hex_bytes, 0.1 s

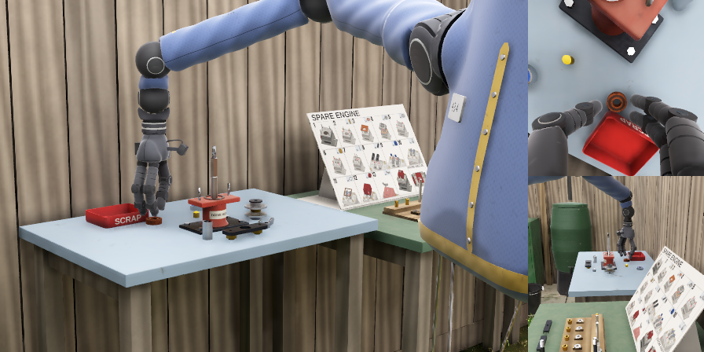R -267 474 2076, -1 100 -2, -31 -2 -95, 45, tips 0 -35 177, 15 33 178, -15 33 178. Base. Camera 1322, 0 19 98, 100 -1 0

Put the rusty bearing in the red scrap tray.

804800861800800800B25800800800800800800800800800800800800
